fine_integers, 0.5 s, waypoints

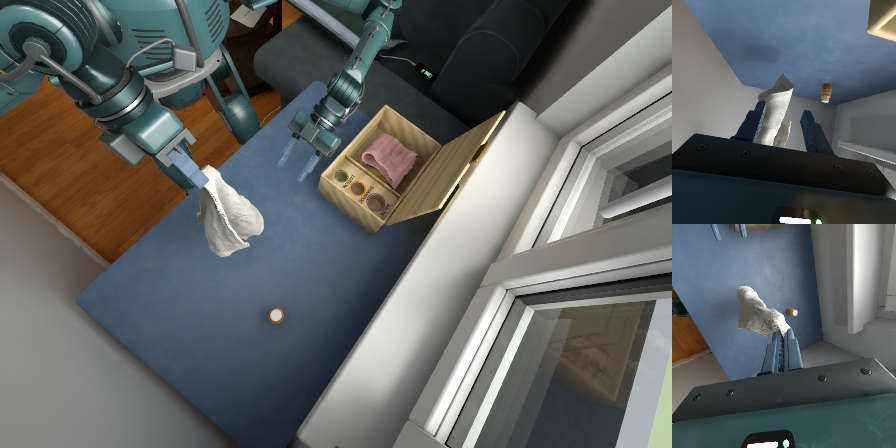R 448 -162 1149, 41 17 -89, 88 17 44, 4. L 423 41 921, 17 -79 -58, 98 21 0, 50. Base. Camera 693 -198 1576, -15 33 -93, 64 75 17
44827,-16226,114891,17940,22269,5907,354,42313,4083,92082,14441,17862,-7391,4980,0,0,0

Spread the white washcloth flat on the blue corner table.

44910,-16241,114823,17907,22323,5948,0,42309,3957,92086,14441,17861,-7392,4980,-2,11,1
